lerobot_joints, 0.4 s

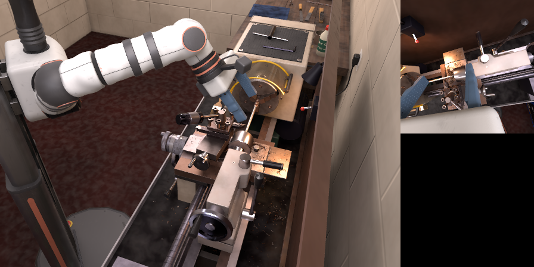R joints 6 127 78 -77 72 36, 429 -486 418, 43 -44 -79, -71 -71 0, 96. Torso joints 782. Camera 80 -978 873, 34 68 -65, 90 -44 2
{"j1.pos": 6.0, "j2.pos": 126.8, "j3.pos": 77.8, "j4.pos": -76.9, "j5.pos": 72.0, "j6.pos": 35.9, "grip.pos": 100, "t1.pos": 781.9}

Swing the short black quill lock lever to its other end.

{"j1.pos": 7.4, "j2.pos": 123.8, "j3.pos": 74.9, "j4.pos": -78.8, "j5.pos": 73.4, "j6.pos": 32.1, "grip.pos": 58, "t1.pos": 782.5}
